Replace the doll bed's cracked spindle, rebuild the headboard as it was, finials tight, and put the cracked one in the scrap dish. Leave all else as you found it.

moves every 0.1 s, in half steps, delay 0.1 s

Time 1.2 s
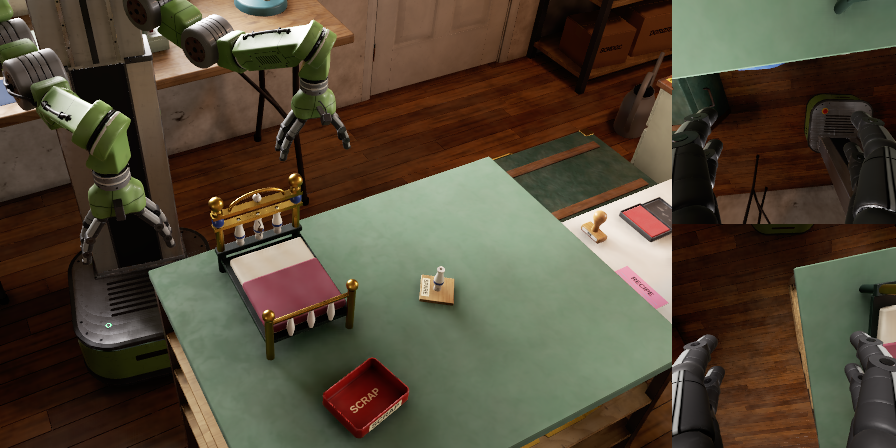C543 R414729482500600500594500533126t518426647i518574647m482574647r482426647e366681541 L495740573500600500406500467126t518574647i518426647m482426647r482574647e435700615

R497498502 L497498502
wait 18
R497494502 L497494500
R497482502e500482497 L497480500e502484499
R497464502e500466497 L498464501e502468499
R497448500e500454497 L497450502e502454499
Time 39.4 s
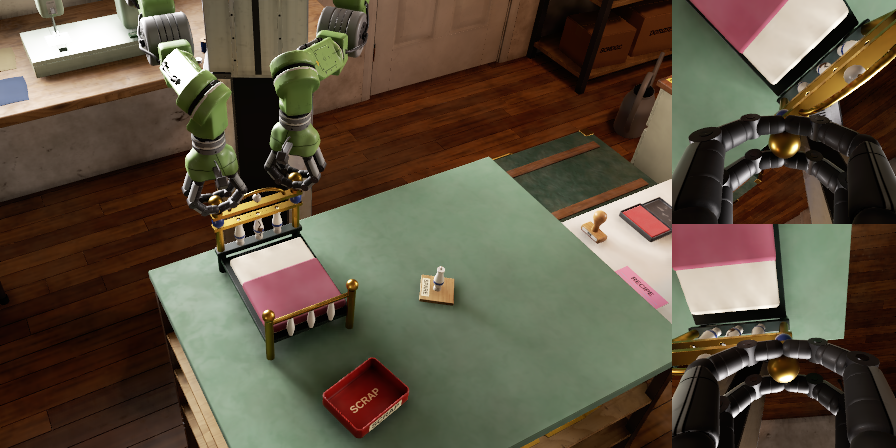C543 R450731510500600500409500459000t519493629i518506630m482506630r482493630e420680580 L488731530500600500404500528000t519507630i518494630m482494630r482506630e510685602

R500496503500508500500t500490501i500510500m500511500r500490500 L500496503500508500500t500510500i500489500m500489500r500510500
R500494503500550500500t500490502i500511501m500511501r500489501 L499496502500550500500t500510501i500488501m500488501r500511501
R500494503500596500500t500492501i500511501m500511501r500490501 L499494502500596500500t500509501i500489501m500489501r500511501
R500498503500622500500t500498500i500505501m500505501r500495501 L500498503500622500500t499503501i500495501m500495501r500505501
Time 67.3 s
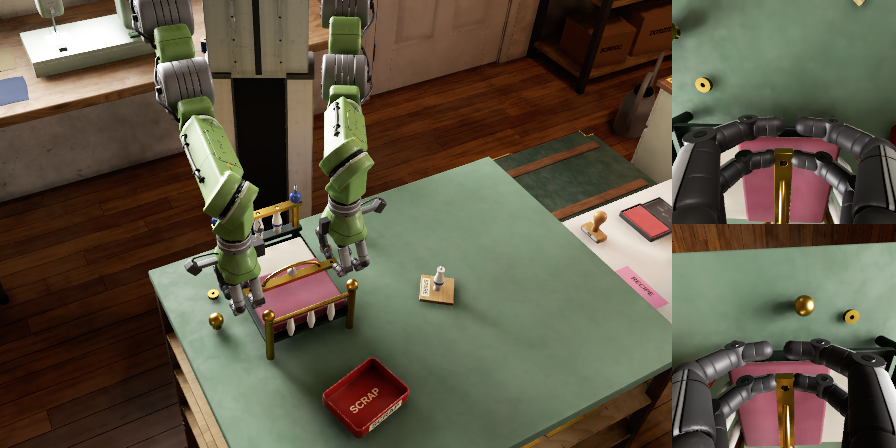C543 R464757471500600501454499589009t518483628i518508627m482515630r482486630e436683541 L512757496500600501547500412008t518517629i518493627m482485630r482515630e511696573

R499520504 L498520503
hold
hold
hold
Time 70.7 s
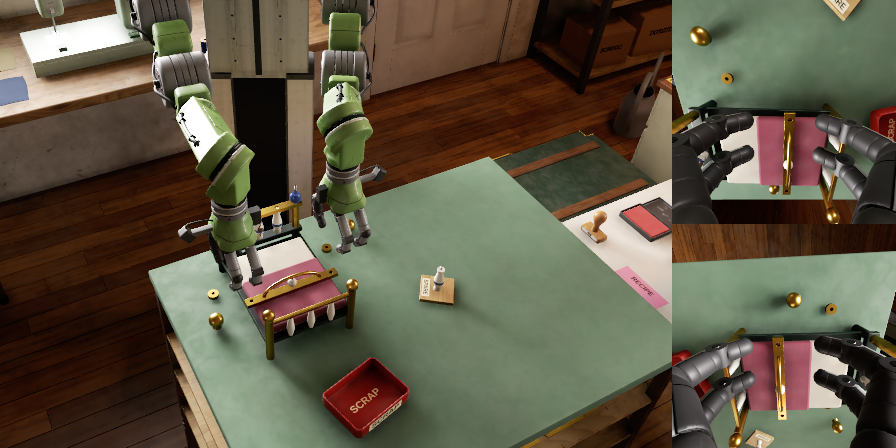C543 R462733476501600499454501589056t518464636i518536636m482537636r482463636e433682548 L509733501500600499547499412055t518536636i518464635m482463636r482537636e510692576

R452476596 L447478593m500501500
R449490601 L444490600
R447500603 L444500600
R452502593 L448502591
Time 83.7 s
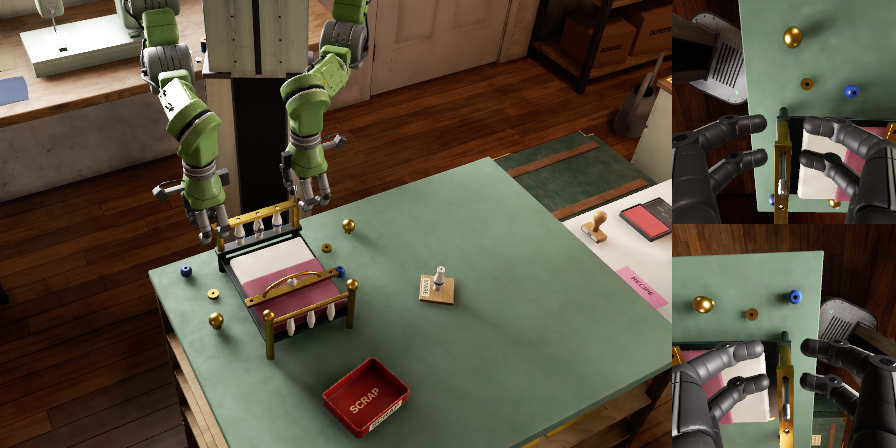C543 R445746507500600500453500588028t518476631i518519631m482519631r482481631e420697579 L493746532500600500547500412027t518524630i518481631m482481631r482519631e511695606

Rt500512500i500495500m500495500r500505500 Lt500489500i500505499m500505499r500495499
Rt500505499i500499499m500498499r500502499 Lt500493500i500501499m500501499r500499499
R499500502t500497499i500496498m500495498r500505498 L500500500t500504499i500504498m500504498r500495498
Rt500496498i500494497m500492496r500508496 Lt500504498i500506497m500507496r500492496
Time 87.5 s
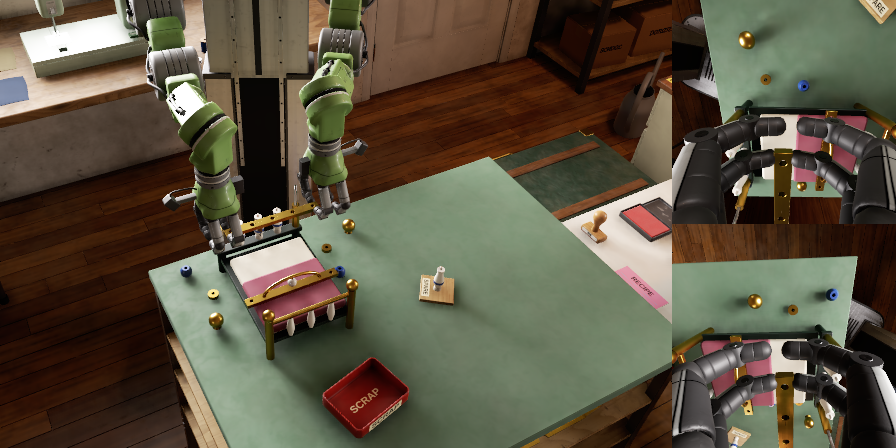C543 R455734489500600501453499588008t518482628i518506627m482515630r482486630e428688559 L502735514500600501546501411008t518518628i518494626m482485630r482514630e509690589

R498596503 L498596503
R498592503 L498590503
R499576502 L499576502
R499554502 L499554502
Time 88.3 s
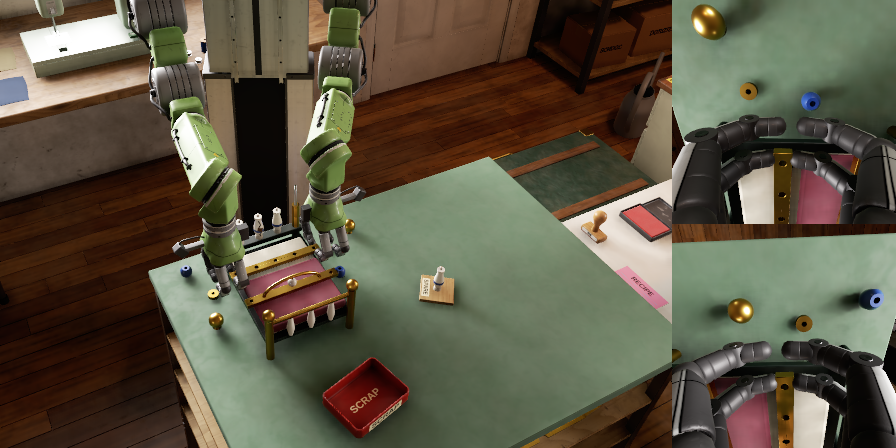C543 R455761488500600500453500588008t518482628i518506627m482515630r482486630e427697560 L503762513500600500546500411008t518518628i518494626m482485630r482514630e509700590

L498500503
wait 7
L499500502500500500500
hold
hold
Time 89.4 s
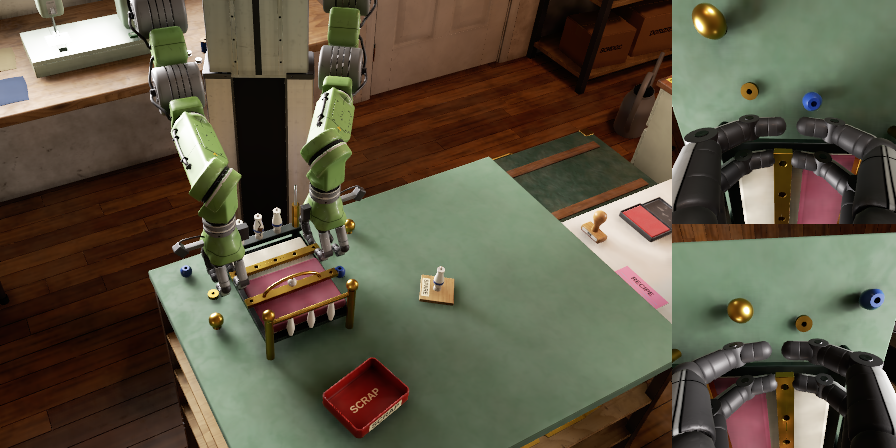C543 R455761488500600500453500588008t518482628i518506627m482515630r482486630e427697561 L503762514500600500546500411008t518518628i518494626m482485630r482514630e509701591

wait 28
Rt500498501i500504501m500495497r500505497 Lt500502500i500496501m500505497r500496498
Rt500492503i500514503m500505499r500495499 Lt500507503i500486503m500495499r500506500
Rt500488503i500522504m500514500r500485500 Lt500512503i500478504m500486500r500515501
Rt500489503i500521503m500516501r500483501 Lt500511503i500479503m500484501r500517501
R499496502500502500500r500484501 L497496500r500516501
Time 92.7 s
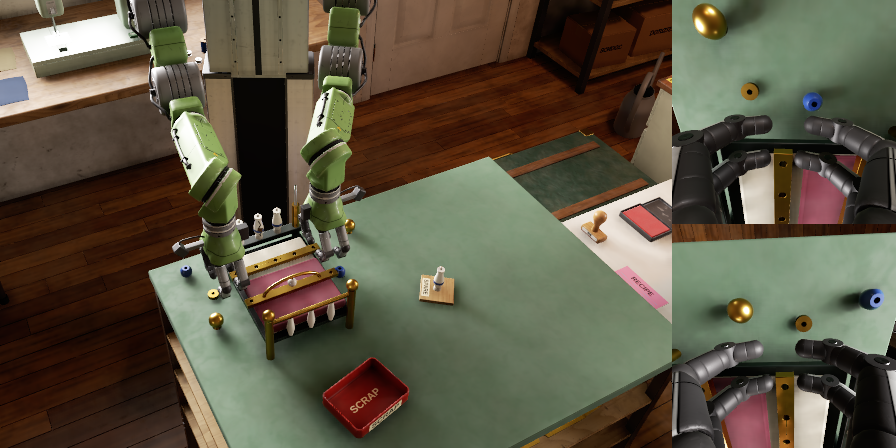C543 R455761488500600500453500588038t518471631i518525631m482526631r482475630e427697561 L503762514500600500546500411038t518529631i518475630m482474630r482525630e509701591

R499480502m500506500r500488501 L497478500r500512500
R499458502499500502500r500493501 L500460500m500498500r500509501
R500436503494494508500t500500499r500501500 L506458499502492497500t500500499r500502501
R501422506491488516500 L516468499504484495500r500497501
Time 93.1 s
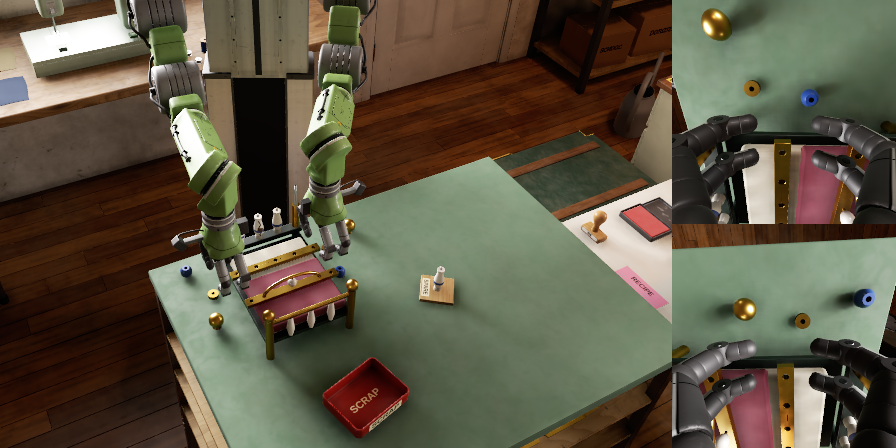C543 R455754488498600498453501588047t518468632i518531631m482532631r482465631e428695561 L503756513501600500548500412047t518532632i518469631m482469631r482536631e509699590

R502410504489484522500t500500499 L538482498506476492500t500500499e503494480
R502406504487482525500r500502500 L562492493508468489500r500497500e505498469
R506422509486484522500 L587498486512458484500
R509448519489486519500 L602500483515450483500
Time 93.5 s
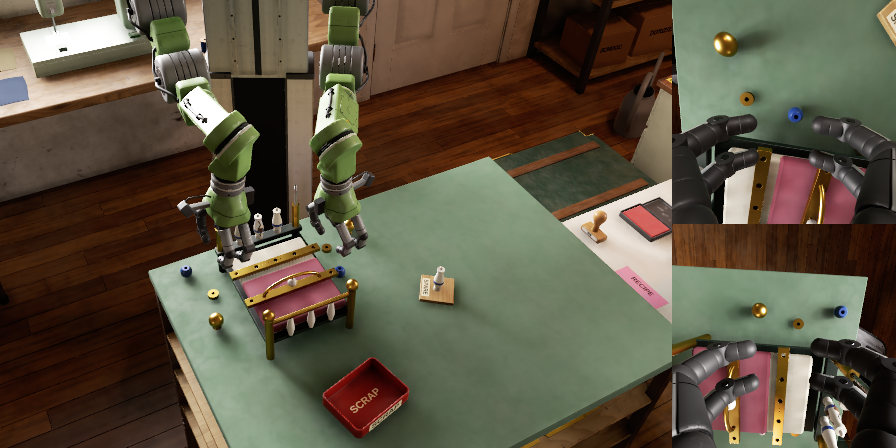C543 R455736489484598488443501582047t518468631i518531631m482532631r482468631e431690564 L515754512507599507566501425047t518532631i518468631m482469631r482532631e511697584

R515474541489488519500 L609500483517446483500
R523490564486486519500 L612498483519446484500
R531500590483482523500 L613496484521446485500
R536502600481480523500 L611496484521446488500
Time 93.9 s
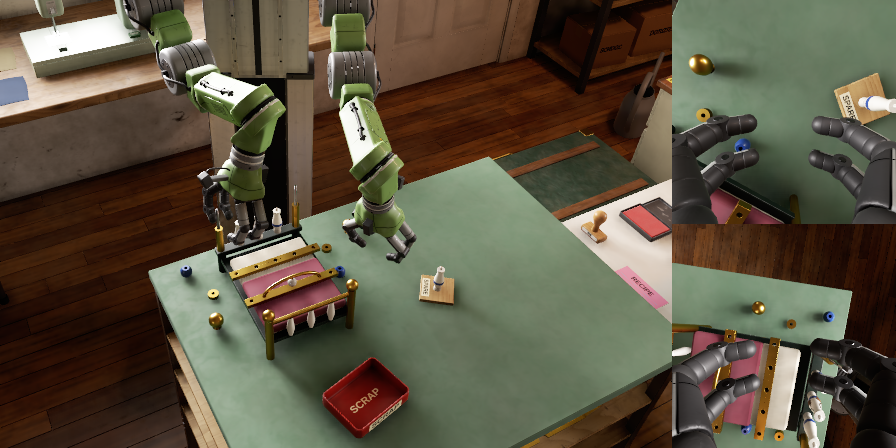C543 R460733500473593476434501575047t518468631i518531631m482532631r482468631e431692576 L538754508511596525589501455047t518532631i518468631m482469631r482532631e517691569

R535506595479482522500 L611498484520446490500
R527514574481484519500 L606498483520450493500
R517530547485486517500 L588498485516460495500
R508538523488490513500 L561498488512470497500
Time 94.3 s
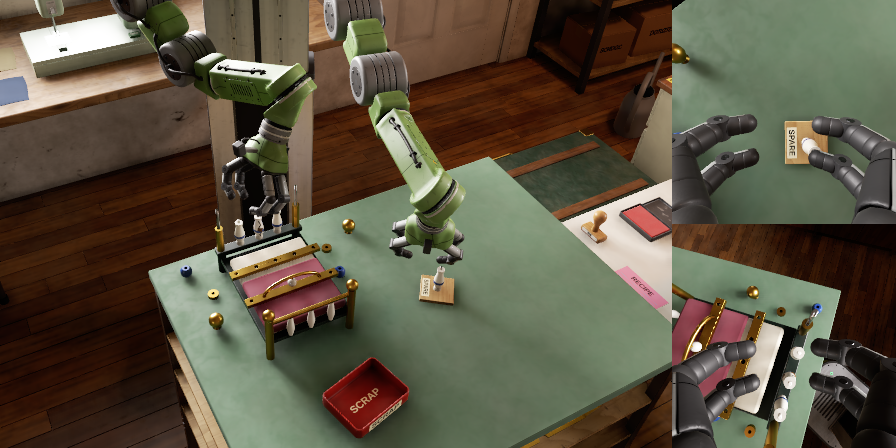C543 R466735515465584460425501567047t518468631i518531631m482532631r482468631e428696588 L559754506504591541599501489047t518532631i518468631m482469631r482532631e530681551

R500530510492494507500 L531498495
L508496499500494497500
hold
L496496505498500499500
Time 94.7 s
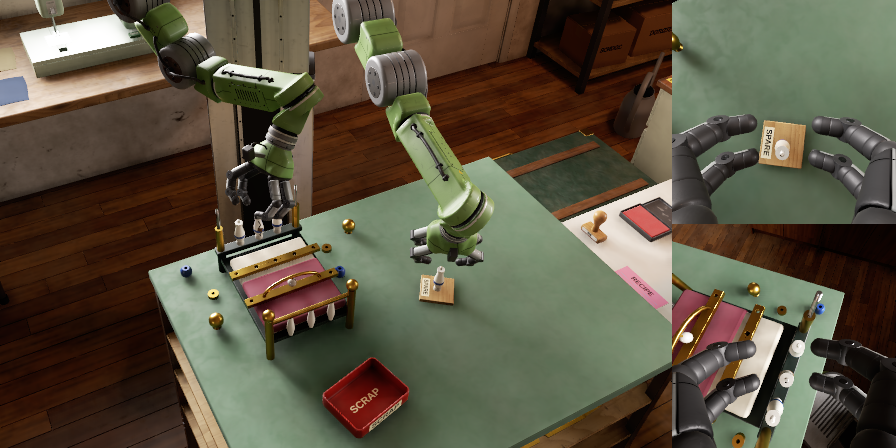C543 R466739516463582456424501565047t518468631i518531631m482532631r482468631e427698589 L563754505502590544600500496047t518532631i518468631m482469631r482532631e534677547

hold
hold
R500500497
hold
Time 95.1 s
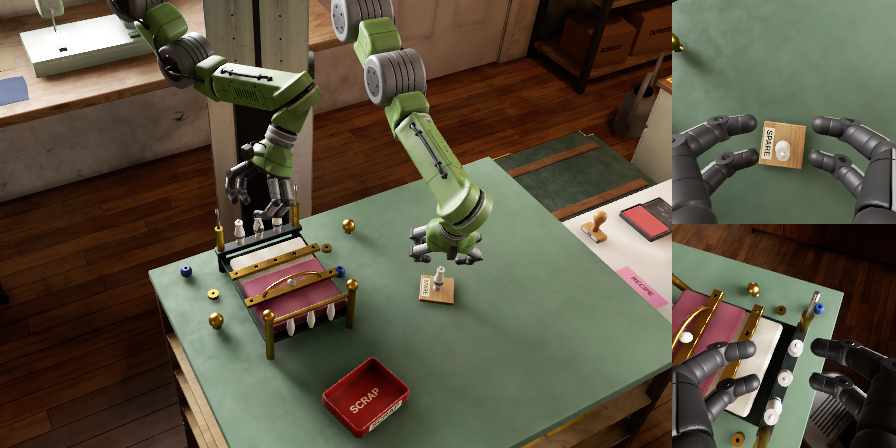C543 R466739516463582456424501565047t518468631i518531631m482532631r482468631e427698589 L563754505502590544600500496047t518532631i518468631m482469631r482532631e534677547

hold
hold
R496518505t500502500i500497500m500497500r500503500 L496516502t500498500i500503500m500503500r500497500
R498536506t500507500i500491500m500492500r500508500 L496532499t500493500i500508500m500509500r500492500
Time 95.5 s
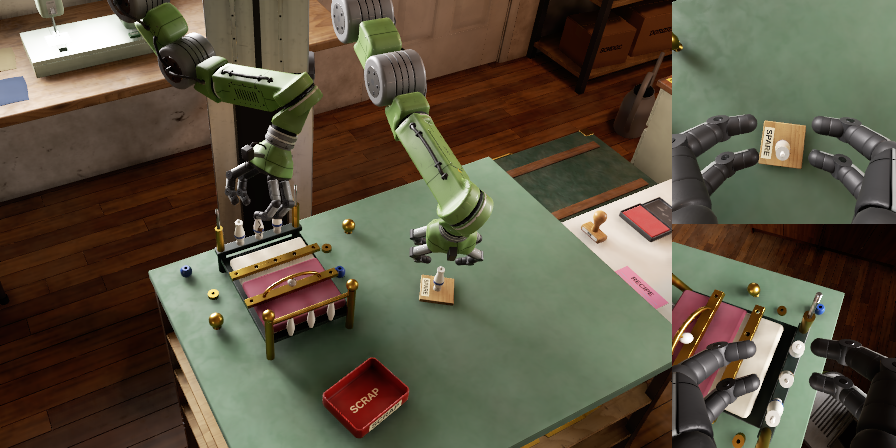C543 R466740516463582456424501565046t518469631i518531631m482531631r482469631e427698589 L563755505502590544600500496046t518531631i518469631m482469631r482532631e534678547

R499538504t500510500i500488500m500488500r500512500 L496536499t500490500i500512500m500512500r500489500
R499528502500500500500t500512500i500488500m500488500r500512500 L498526499t500488500i500512500m500512500r500488500
R499514502t500509500i500488500m500488500r500512500 L499514502t500491500i500512500m500512500r500487500
Rt500506500i500495500m500489500r500510500 Lt500493500i500510500m500507500r500489500
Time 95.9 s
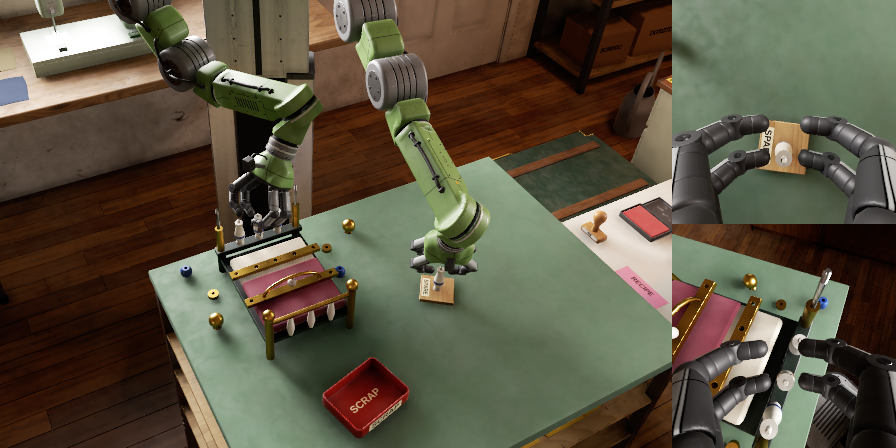C543 R466747516463582456424500565020t518482631i518517631m482518631r482482631e427700589 L563761504502590544600500496020t518518631i518482631m482483631r482518631e535679545

Rt500505500i500494500m500495500r500505500 Lt500495500i500505500m500505500r500494500
Rt500501499i500499499m500499499r500501499 Lm500501499r500499499
Rt500496498i500496497m500496497r500504497 Lt500505498i500502498m500505497r500496497
Rt500497498i500494496m500493496r500507496 Lt500503498i500505497m500508496r500493496
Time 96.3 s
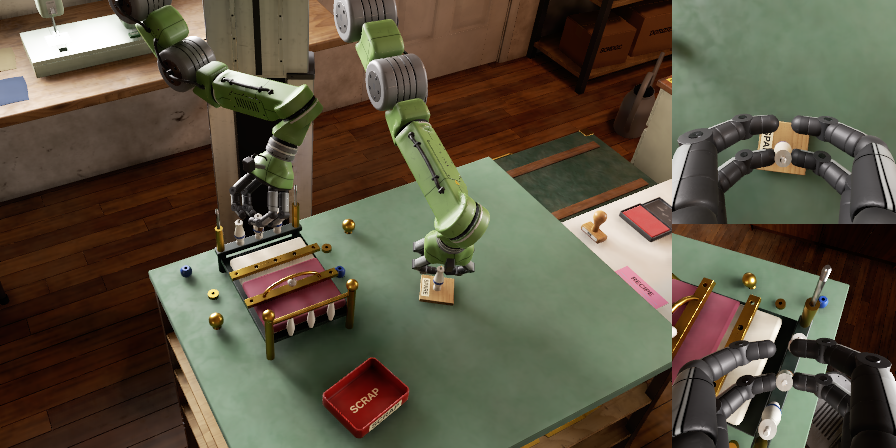C543 R466746516463582456424500565013t518484630i518513630m482514631r482486631e427700590 L563761504502590544600500496011t518515631i518488630m482486631r482514631e535679545

R497500500t500500498i500493496m500491495r500508495 Lt500501498i500507496m500509495r500491495
Ri500495498m500492496r500508496
Lt500499499m500508496
hold
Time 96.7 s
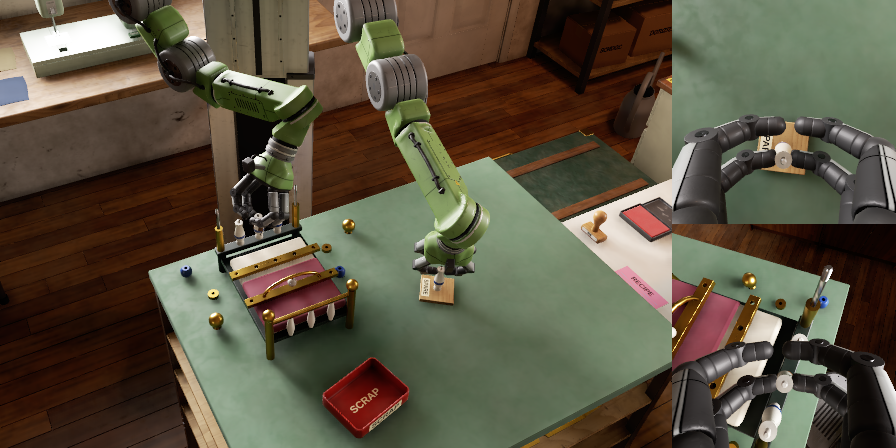C543 R466747516463582456424500565006t518484628i518506626m482513630r482487630e427700590 L563761504502590544600500496006t518516629i518494627m482487630r482513630e535679545

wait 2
R498498503 L496498502
hold
R498498503
L498496503
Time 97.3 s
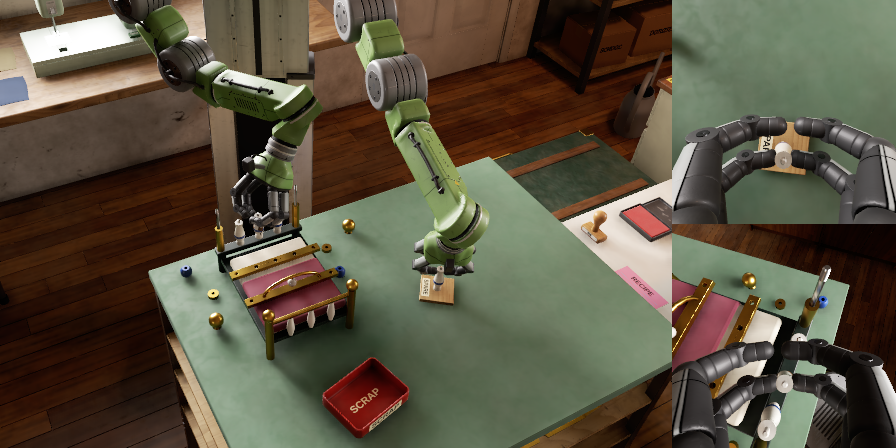C543 R466747516463582456424500565006t518484628i518506626m482513630r482487630e427700590 L563761504502590544600500496005t518516628i518494627m482487630r482513630e535679545

hold
hold
hold
hold
hold
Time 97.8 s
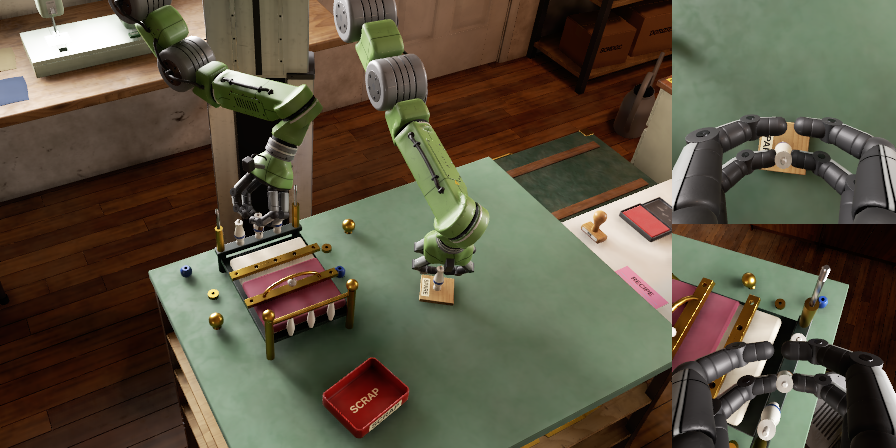C543 R466746516463582456424500565006t518484628i518506626m482513630r482487630e427700590 L563761504502590544600500496005t518516628i518494627m482487630r482513630e535679545

hold
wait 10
R498478503 L498486503
R499460502 L498474503
R502458501500496500500 L498464503
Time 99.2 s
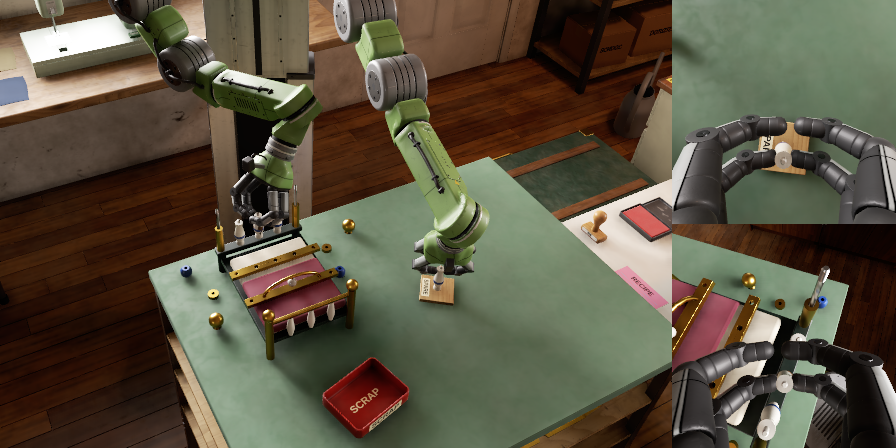C543 R466744516463582456424500565006t518484628i518506626m482513630r482487630e427699590 L563760504502590544600500496005t518516628i518494627m482487630r482513630e534679546

R508470499500490500500 L498460503
R528484493500484500500 L500456497
R551498485500478500500 L503452492e503482492
R573508474500470500500 L508448489
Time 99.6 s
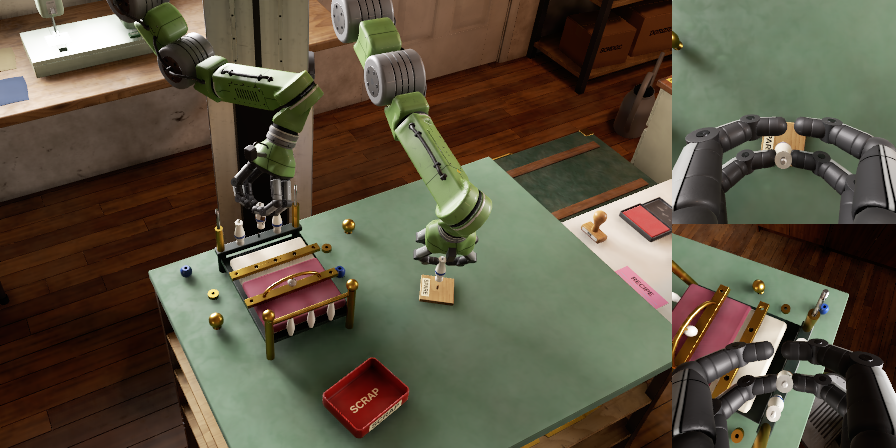C543 R470739515467582453419500558006t518484628i518506626m482513630r482487630e429698588 L563752504502590543600500496005t518516628i518494627m482487630r482513630e534676546

R590512469500464500500 L512442484
R598510468500462500500 L514436481
R600510469498460499500 L514432481
R600510469500458497500 L512432484
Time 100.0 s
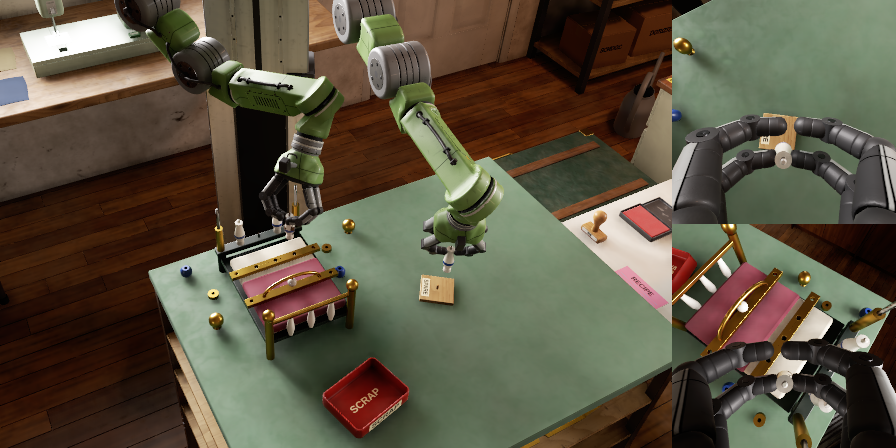C543 R488741508478582447407499537006t518484628i518506626m482513630r482487630e439697583 L566740500502590543600500496005t518516628i518494627m482487630r482513630e536668543

R600510469500458497500e526492484 L512430484e512458477
R599510466500458497500 L512432484
R599512466500458497500 L511432481
R600508464500458497500 L513430479
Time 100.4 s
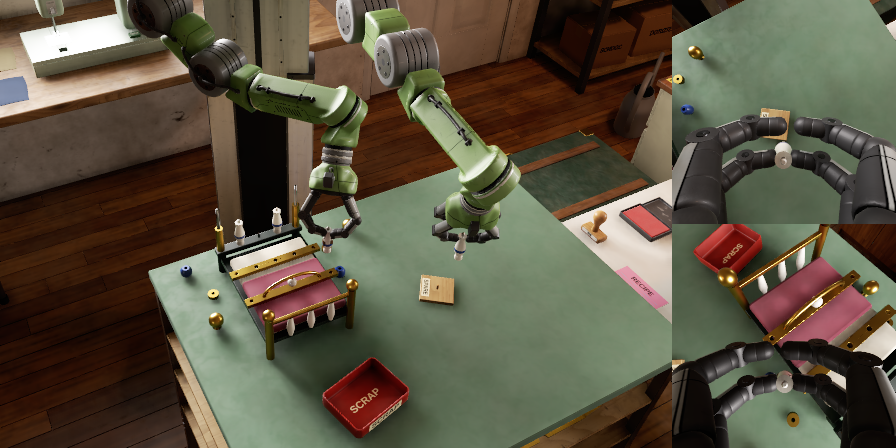C543 R510744501494582443400499509006t518484628i518506626m482513630r482487630e449694577 L569726496502590543600500496005t518516628i518494627m482487630r482513630e538659539

R599512466500458497500 L513436482
R599510466500460497500 L511442485
R594512470500460497500 L508448489
R575520475500462497500 L505460494
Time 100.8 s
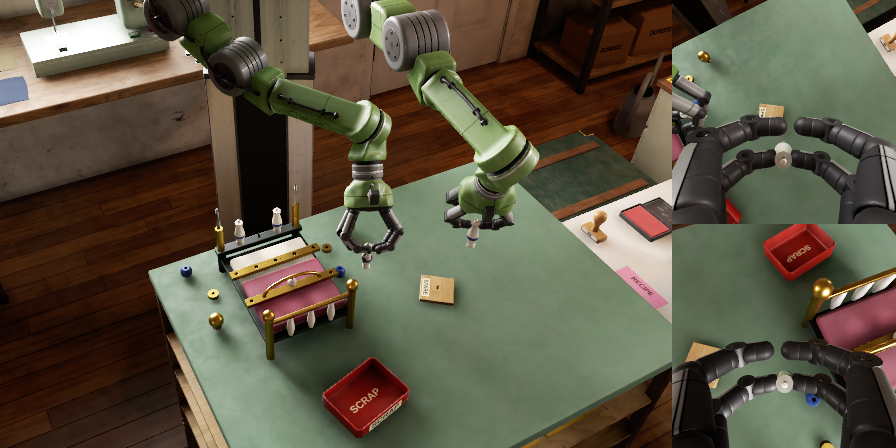C543 R528747494508582443401499485006t518484628i518506626m482513630r482487630e458689571 L572716492502590544600500496005t518516628i518494627m482487630r482513630e540650536

R552534483500466497500 L501468496
R526552492501468498500 L498482499
R507560498501472498500e503494485 L496490502e502516494
R497554500500482497500
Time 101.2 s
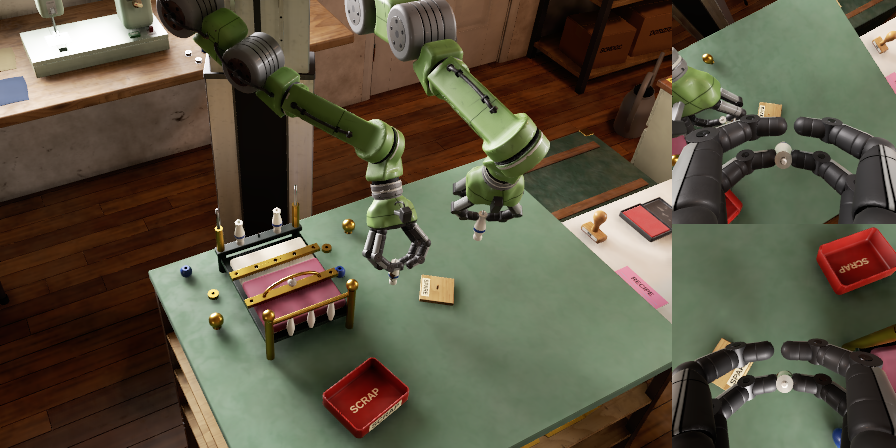C543 R541755490522582448409499459006t518484628i518506626m482513630r482487630e465683565 L573709490502590544600500496005t518516628i518494627m482487630r482513630e541646534

R494538501500490497500
R496516502
R495506504
hold
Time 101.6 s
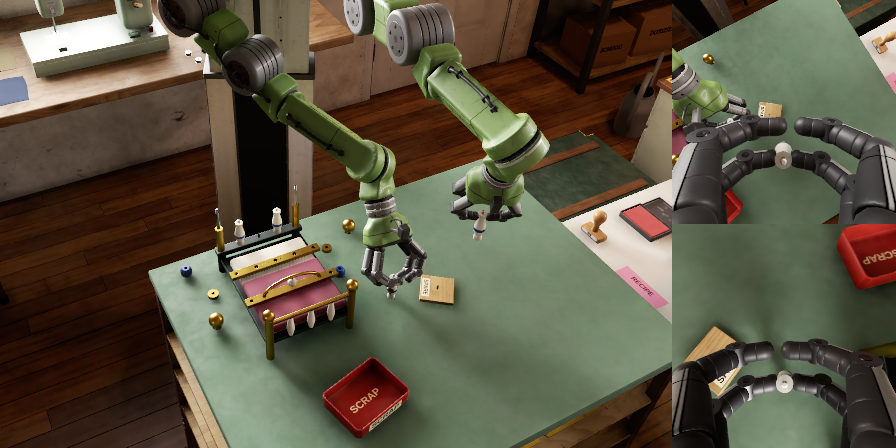C543 R541762490527582449412500453006t518484628i518506626m482513630r482487630e465683564 L573709490502590544600500496005t518516628i518495627m482487630r482513630e541647534

hold
L496498505
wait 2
L495498506
hold
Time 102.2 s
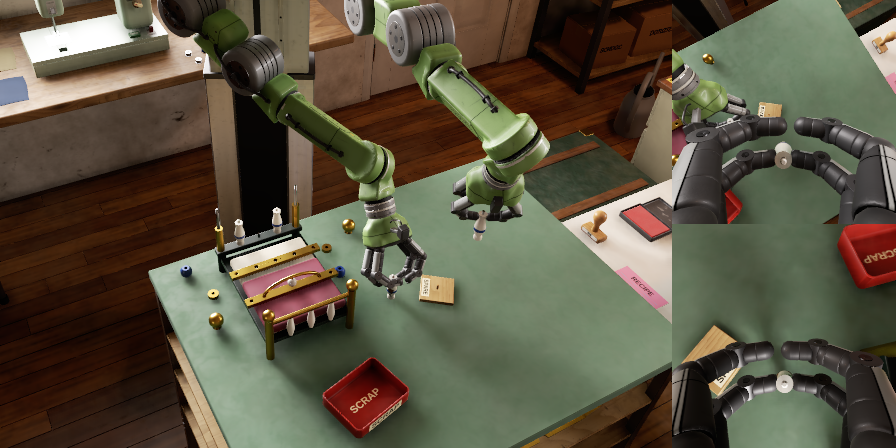C543 R541762490527582449412500453006t518484628i518506626m482513630r482487630e465683564 L573709490502590544600500496005t518516628i518495627m482487630r482513630e541647534

hold
hold
R495496504
hold
hold
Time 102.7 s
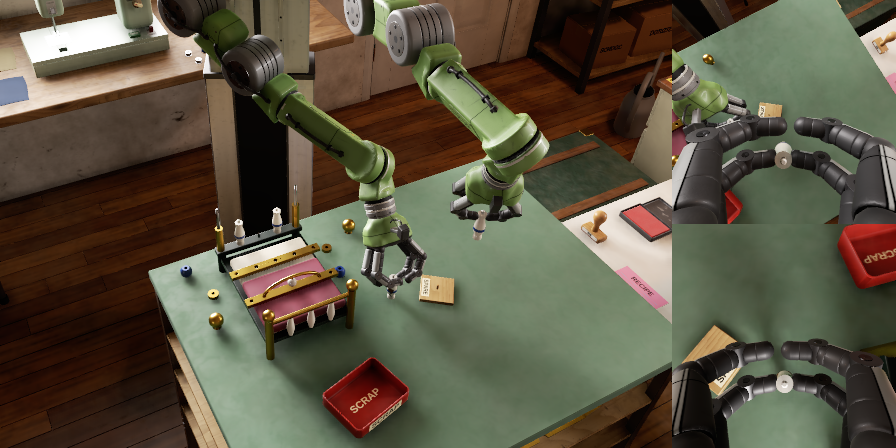C543 R541762490527582449412500453006t518484628i518506626m482513630r482487630e464684564 L573710490502590544600500496005t518516628i518495627m482487630r482513630e541647534

hold
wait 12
Rt500496501i500505502m500498498r500502498
Rt500490503i500516504m500508500r500491501
Rt500486503i500524504m500517501r500483501
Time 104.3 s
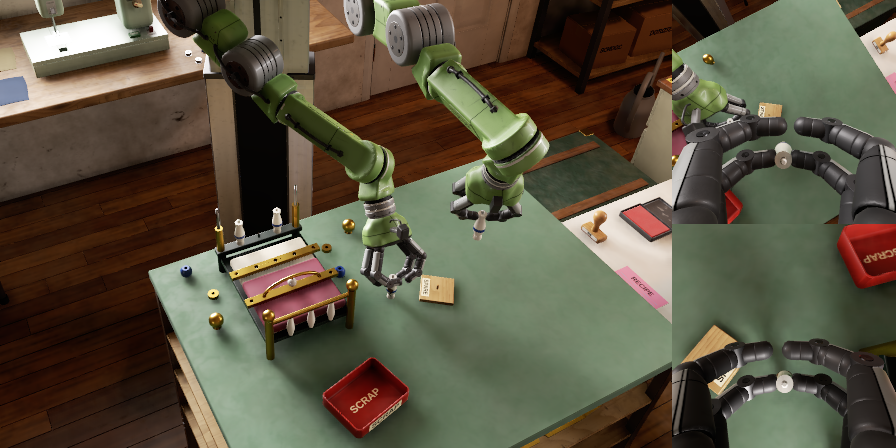C543 R541762490527582449412500453015t518480629i518511628m482515630r482485629e464684564 L573710490502590544600500496005t518516628i518494627m482487630r482513630e541647534

Rt500488502i500520502m500517501r500483501
R498494503
R498476503m500505500
R496458502500502500500i500502500
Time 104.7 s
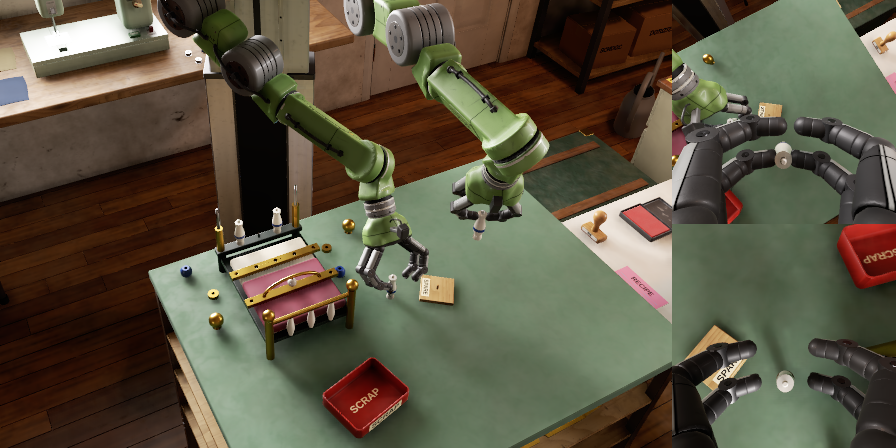C543 R541762490527582449412500453046t518468631i518530630m482531631r482469631e464684564 L573710490502590544600500496005t518516628i518494627m482487630r482513630e541647534

R488452503502508501500t500501499
R478460503503514502500
R456468505506522502500
R434474506508528503500 L494498505500502500500
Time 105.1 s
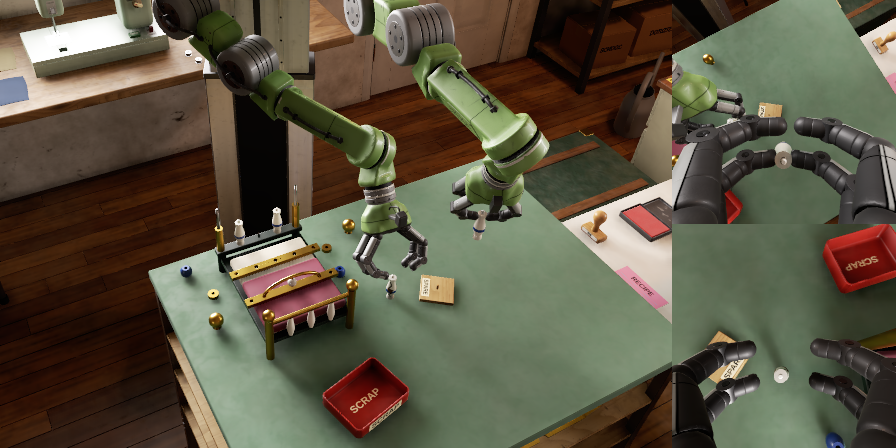C543 R537753490522583449408500462047t518469630i518531630m482532631r482468631e461685566 L573710490502590544600500496005t518516628i518494627m482487630r482513630e541647534

R411474507512536504500 L479502509500506500500
R399470506512542504500e461518509 L459510515500510500500
R389468506513546502500e462518507 L438518524500518500500
R388468507513548502500 L422522529500522500500
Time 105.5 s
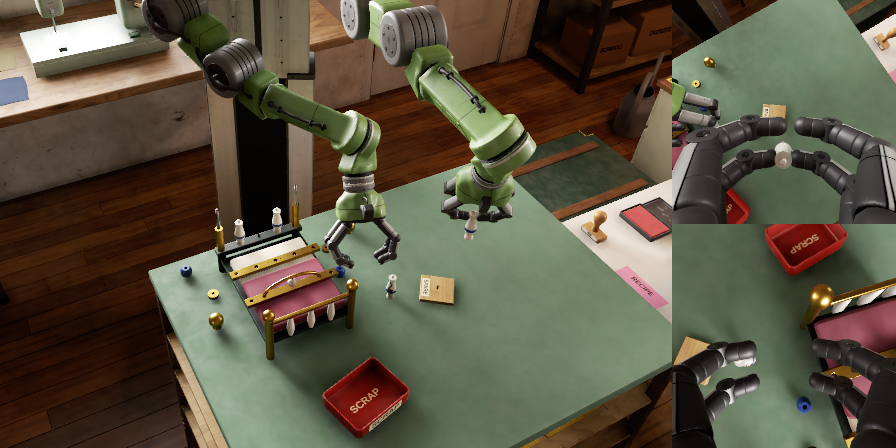C543 R520748491509587451401501484047t518469630i518531630m482532631r482468631e454689569 L568711491504590544600500491005t518516628i518495627m482487630r482513630e538649536

R386468506515548503500 L411526534501526498500
R389468506514546501500 L408528534501526498500
R388468505516546499500 L406528533500528500500
R389468506516548499500 L406528533502528501500
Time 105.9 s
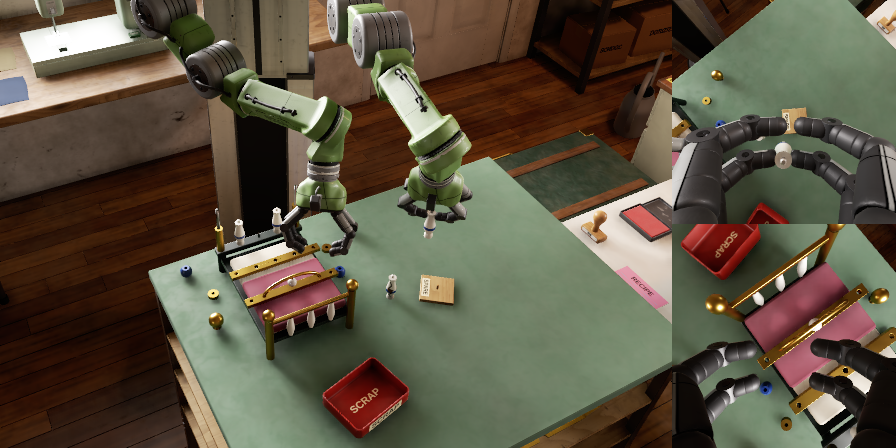C543 R495741493494592462402501520047t518469630i518531630m482532631r482468631e443691570 L548717498514590541595499470005t518516628i518495627m482487630r482513630e523659548

R388468505514548498500 L406530533502526501500
R388468505514548498500 L406530533502526501500e452538542
R386470506512546497500e480494493 L408530532502526501500e455536541
R388468505514546495500 L406530533502526501500
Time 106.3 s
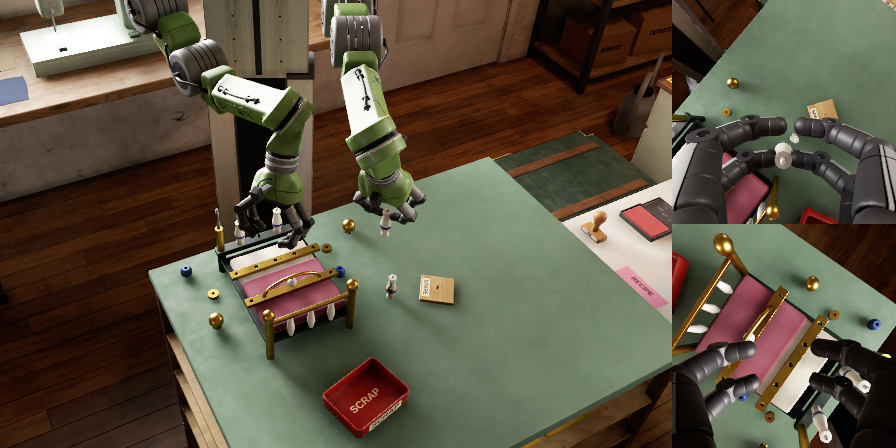C543 R475735494486595473412501547047t518469630i518531630m482532631r482468631e437690571 L532723504521590539589499454005t518516628i518495627m482487630r482513630e515664556

R386470506512546494500 L408528532502526501500
R385468505510546493500 L406528533500528500500
R385468505510548493500 L408530534500528500500
R388468505511546491500 L408530534502526501500
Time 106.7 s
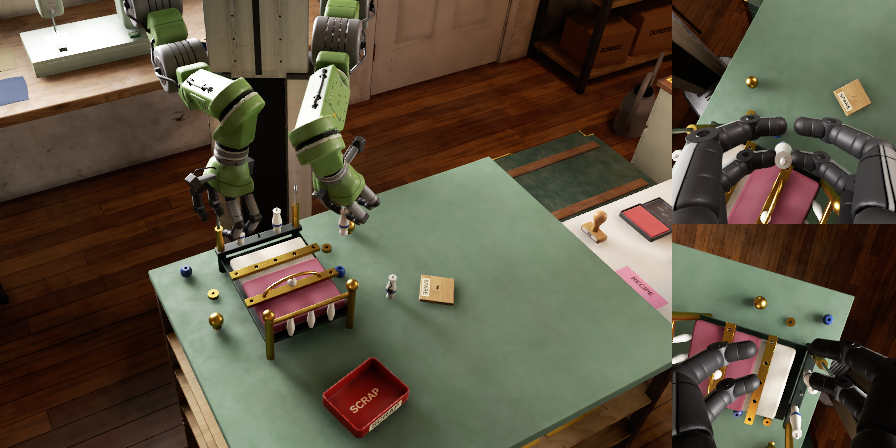C543 R450728495486598486434501575047t518469630i518531630m482532631r482468631e426689571 L511730511529590534577499436005t518516628i518495627m482487630r482513630e505671566

R386468506510546490500 L409530533502526501500
R385470505507546490500 L409528530499526502500
R385470505507548490500e477490498 L409530533499528502500e469508522
R386470506505546489500e480498490 L411528534502526501500e468502516
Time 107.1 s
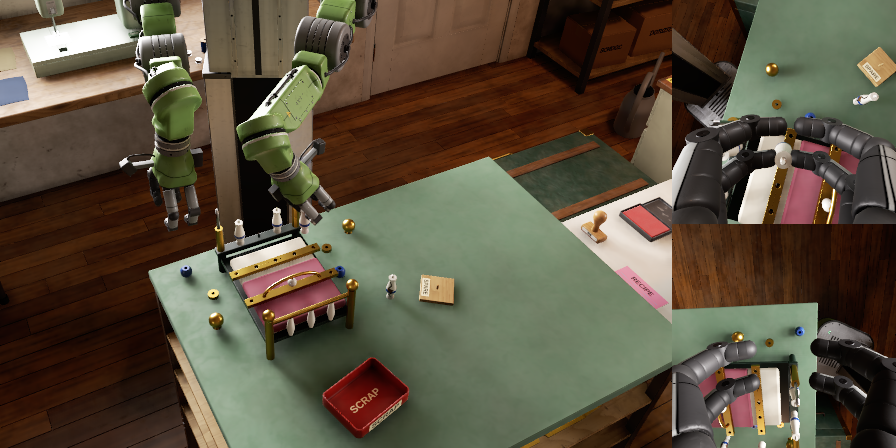C543 R430723496490599494458501591047t518469630i518531630m482532631r482468631e420686571 L495735516534590528565499424005t518516628i518495627m482487630r482513630e500674571

R391468507505544489500e477502491 L415528532502526501500e469506512
R398472507504540488500 L420526528500524503500
R418476507504534491500 L436520523499518502500
R439482505502526494500 L454514519499512502500
